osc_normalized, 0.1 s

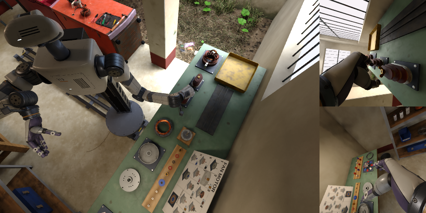R 454 -52 446, 53 73 -43, 66 -67 -33, 96, tips 15 -12 123, 21 106 124, 4 106 125, -13 107 122, -28 104 102. L 107 641 149, -61 2 -79, 16 -98 -15, 33, tips 15 -14 125, 15 -80 125, 6 -44 74, -10 -40 66, -22 -39 59. Base. Camera 590 453 1082, -39 -1 -92, 8 100 -5

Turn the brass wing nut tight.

[0.000, 0.000, 0.000, 0.000, 0.000, 0.000, -1.00, 0.000, 0.000, 0.000, 0.000, 0.000, 0.000, 0.000, 0.000, 0.000, 0.000, 0.000, 0.000, 0.000, 0.000, 0.000, 0.003, -0.008, 0.006, 0.049, -0.073, 0.056, 0.31, 0.000, 0.000, 0.000, 0.000, 0.000, 0.000, 0.000, 0.000, 0.000, 0.000, 0.000, 0.000, 0.000, 0.000, 0.000, 0.000, 0.000, 0.000]
